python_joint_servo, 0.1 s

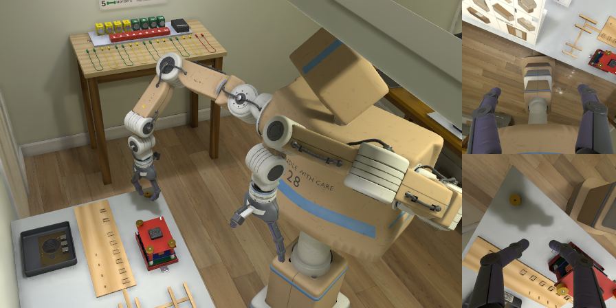R joints 42 93 -89 95 -43 -1 -11, 167 -591 914, 0 1 -100, -22 98 1, 33, tips 0 -25 146, 0 25 147. L joints 129 -12 -95 91 -75 38 -74, 284 -21 1233, 0 0 -100, 0 -100 0, 126, tips 0 75 146, 0 -74 147. Torso joints 662. Base. Camera 915 409 2095, -60 -50 -62, -67 74 5
right.servo_j([0.740, 1.625, -1.553, 1.667, -0.759, -0.021, -0.193])
right.gripper.move(0.033)
right.move_thumb(0.000, -0.025, 0.146)
right.move_index(0.000, 0.025, 0.147)
left.servo_j([2.248, -0.204, -1.662, 1.583, -1.307, 0.656, -1.295])
left.gripper.move(0.126)
left.move_thumb(0.000, 0.075, 0.146)
left.move_index(0.000, -0.074, 0.147)
torso.move(0.662)
base.move(0.000, 0.000, 0.000)

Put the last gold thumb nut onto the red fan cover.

right.servo_j([0.653, 1.622, -1.607, 1.550, -0.615, 0.058, -0.667])
